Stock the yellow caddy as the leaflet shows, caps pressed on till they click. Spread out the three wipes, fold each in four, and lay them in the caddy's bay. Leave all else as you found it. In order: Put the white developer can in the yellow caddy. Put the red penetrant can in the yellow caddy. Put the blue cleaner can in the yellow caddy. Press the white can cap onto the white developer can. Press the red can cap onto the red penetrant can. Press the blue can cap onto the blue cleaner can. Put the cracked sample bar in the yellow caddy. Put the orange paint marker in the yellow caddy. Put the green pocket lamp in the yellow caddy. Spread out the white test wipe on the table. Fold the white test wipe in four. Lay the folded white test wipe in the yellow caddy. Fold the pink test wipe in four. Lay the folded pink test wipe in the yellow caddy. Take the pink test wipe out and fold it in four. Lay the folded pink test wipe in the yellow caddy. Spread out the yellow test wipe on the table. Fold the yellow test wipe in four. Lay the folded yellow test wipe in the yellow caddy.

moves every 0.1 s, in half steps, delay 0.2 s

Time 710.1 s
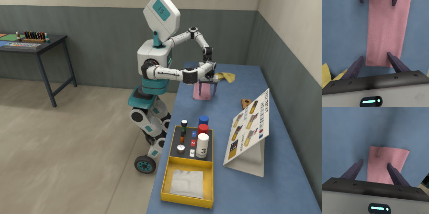C535 R585723612503599516402500517092e542646540 L591723659501599485400500493092e569641740

R501498498 L502496501
R501490498 L502490501
R500480500 L501480498
R497472501500498500500 L500472500500498500500
R495470501498492499500 L504470505502492501500
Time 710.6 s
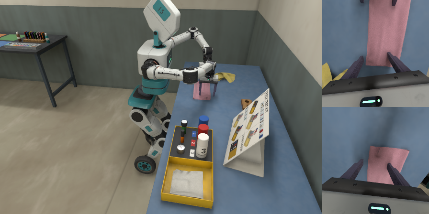C535 R585721612503599515402501517092e541645540 L591722659502599485400501493092e568640740

R491472504497484498460 L509474508504486500460
R483478506496476500460 L511482509506480501460
R478484506493470500460 L515488511505474503460
R477488507491466499460 L518490513507472504465
R476488509491466499500e505482515 L517492515508472502500
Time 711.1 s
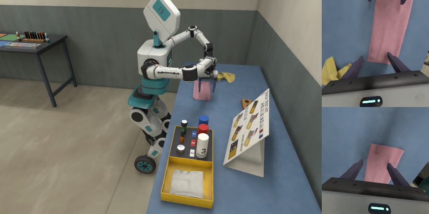C535 R582714613502599513400502503075e541642541 L593715661502599488402500481071e568637739

R477488507493466500500 L517492515508470502500
R477488507493466500500 L517492515508470502500
R476488509491464499500 L517494515507470504500
R476488509492464498500 L517492515507470504500
R479490513492466498500 L514494513507470504500
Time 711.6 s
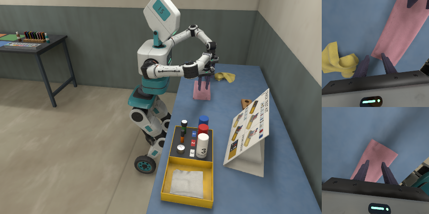C535 R576711615500600505405501470046e543638545 L598713665502600495411499454047e569635737

R479494520494466499500 L511496509507470504500e502486485
R483496529494464499500 L508498507507470504500
R487498534495464497500 L505500503505468503500
R488502537496466495500 L504502500504468505500
R488504537496466495500 L503502499504470505500
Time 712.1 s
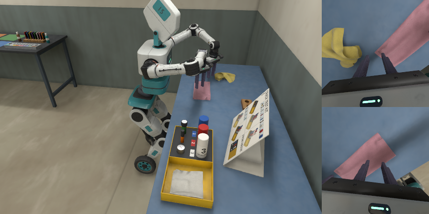C535 R570709621502600499420501439046e546636552 L601711667498600502428499430047e570633733

R488504540496464495500 L503504499504470505500
R487502541496464495500 L502504501504468505500
R489502542496466495500e510490538 L502502501503468506500
R491502543497466494500 L501502498503470506500
R496504546499468495500 L498504496502472504500
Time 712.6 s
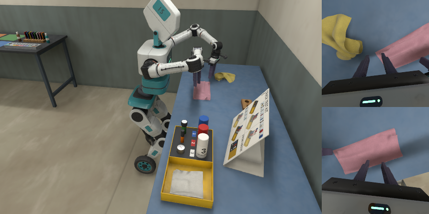C535 R567710632507600496445500416046e549635562 L602712667492600504453500412047e571633729

R500506551498470496500 L491506495502476504500
R507508555498474496500 L489508496502480504500
R512508558499478497500 L487510495501482503500
R514510559499480497500 L483510493501486503500
R514510559500480496500 L483510493501488503500
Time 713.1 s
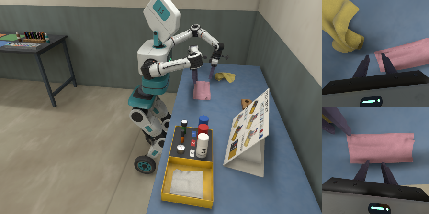C535 R567711646513599496471500404046e552636576 L600714666487599504475500403047e572633728

R514510555502484497500 L485510494501488503500
R514512548501488498500 L487510495499492502500
R515512539 L490510494500496500500
R511512532 L489510496
R510512527 L490510497
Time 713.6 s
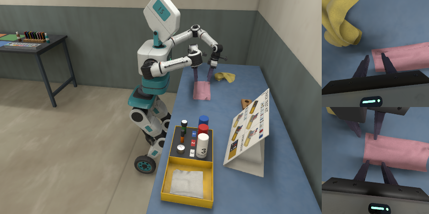C535 R571714661515599497486500401046e554639589 L596716665484599502485500401047e572634728

R508510521 L492508498
R506506513 L495506497
R503504506
R502502504
hold
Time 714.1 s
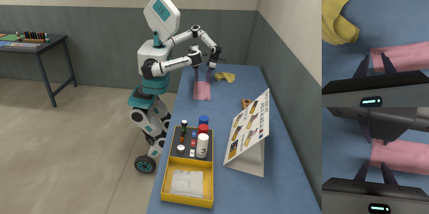C535 R573717666515599498485500401046e554641594 L594718664485599503486500401047e572634728

hold
hold
R500502500 L500504500
R500506500 L500506500
R499510502 L498510499
R499512502 L498512499
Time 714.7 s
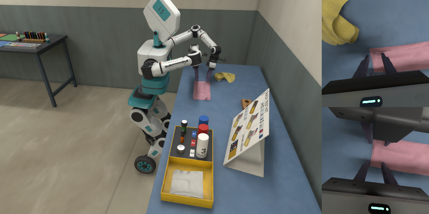C535 R573717667515599498485500401046e554641594 L594719664485599503486500401047e572635728

R501512503 L500512500
R501512503 L500512500
R501514503 L500510500
R502514501 L500510500e501498498
R500512500 L500508500e499494497
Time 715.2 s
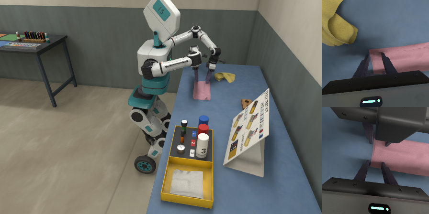C535 R573720667515599498485500401046e554643595 L594722663485599503486500401047e573636727

R499512502 L500506500
R501510503
R502506501
hold
hold
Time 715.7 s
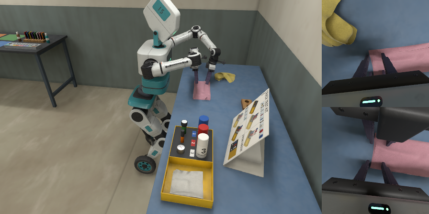C535 R573723668515599497485500401046e554644596 L594723663485599502486500401046e573635727

R500506500500498500485 L499506502502500501484
hold
hold
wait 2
R501506503502500501497
hold
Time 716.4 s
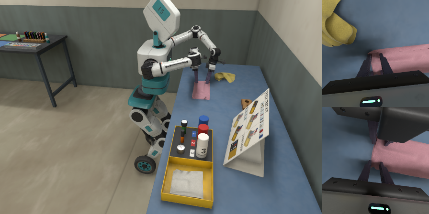C535 R573723667516599497486499401031e554644596 L594723663485599502486500401030e573635727

hold
R499506502501500498490 L499506502502500501490
R500506500501500498490 L499506502502500501490
R500506500502500501495 L501506503500500500490
hold
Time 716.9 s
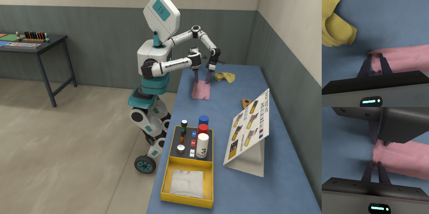C535 R573723668516599497486500401019e554644596 L594723663485599502486500401030e573635727

L501506503502500501493
R502506501500500500500
hold
hold
R499506502500500500493 L501506503502500501493
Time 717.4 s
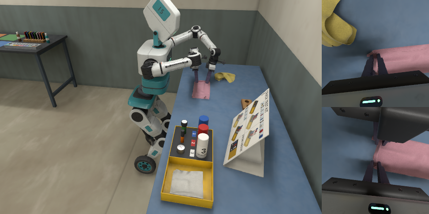C535 R574723668515599498486500401015e554644596 L594723663485599502486500401014e573635727

R499506502500500500493 L501506503502500501493
L499506502500500500495
R500506500 L499506502500500500495
L501506503502500501495
hold
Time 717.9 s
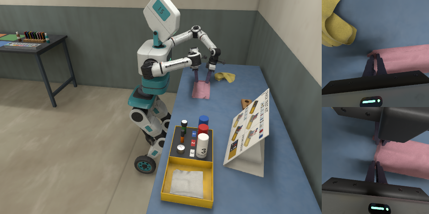C535 R574723668516599497486500401007e554644596 L594723663485599502486500401011e573635727

hold
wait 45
R499500497 L498500499
R498492492 L497492494
R497478485500500500495 L497478485
R494466478 L497466477
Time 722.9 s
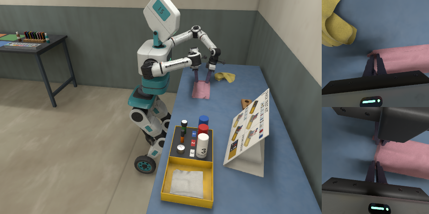C535 R573723667515599497486500401005e554644595 L593723663484599502486500401010e573635726

R495460474 L495462474
R496460472 L495460474
R496460472500502500500 L494458471
R494462471 L495462469
R493464464502502501500 L493466464502502501500
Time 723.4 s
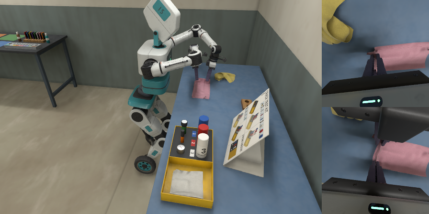C535 R572713661516599498486500401002e553638587 L592713657485599503486500401010e573631721

R491468460 L493468461503502499500
R492472458502500501500 L492470458503502499500
R494474459503500499500 L491472460503502499500
R492474458503502499500 L493474461503500499500
R491474460502502501500 L493474461503500499500
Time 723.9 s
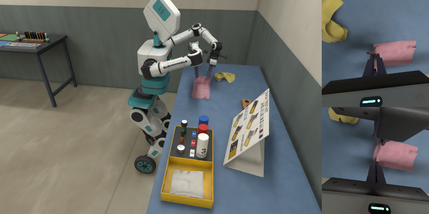C535 R570704650516599500485502401002e551633574 L590704646485599505484502401010e573627711

R493476464502502501500 L493476464503500499500
R495480469 L493480468503502499500
R496486479502500501500 L494488478
R497492489 L497494489
R499498495500500500500
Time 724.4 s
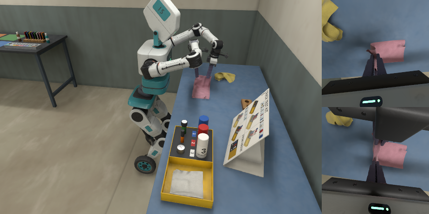C535 R568697641516599502483505402002e549631564 L588697636485599508483505402010e573624701

hold
L500500500
hold
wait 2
Re506516501
Re512532500
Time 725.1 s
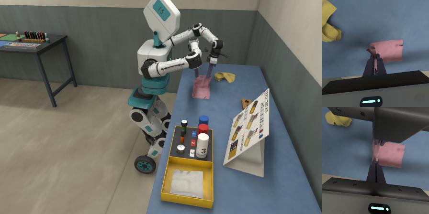C535 R568697639516599502484505401002e548631563 L588697636485599508483505402010e573624701

R501502503e512534503 L502502501
R501506510e509520512 L502506508
R503512518498500499500 L503512518
R506520529 L506520529497498501500
R508524537497498501500 L508524537
